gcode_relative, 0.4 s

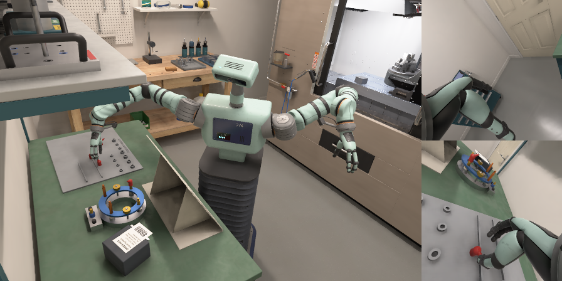R 252 -644 71, 0 0 -100, 99 14 0, 38, tips 13 14 105, 20 65 105, 5 65 105. L 329 448 304, 0 0 -100, -91 -42 0, 81, tips 13 10 103, 18 -89 104, 3 -90 105. Base. Camera 1303 157 882, -85 -18 -50, -24 97 5

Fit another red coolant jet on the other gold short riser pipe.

T1 G91 G1 X0.6 Y-0.4 Z-19.3 A0.0 B0.0 C0.5 S30.8
T1 M100 (thumb) -0.1 4.5 -0.5
T1 M100 (index) -0.5 -3.1 0.0
T1 M100 (middle) 0.0 -2.5 -0.4
